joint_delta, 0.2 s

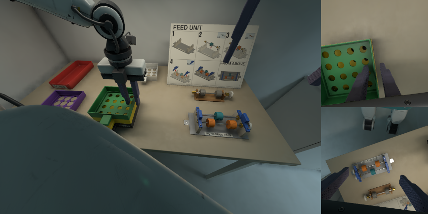R joints 139 11 -104 75 137 -100 62, 402 -27 306, 0 0 -100, 0 100 0, 128. L joints -11 132 14 131 -57 64 70, 324 295 91, 0 0 -100, 46 -89 0, 28. Torso joints 263. Camera 135 41 408, 54 34 -77, 54 -84 0

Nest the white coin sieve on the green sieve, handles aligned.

L522500511484527532483500
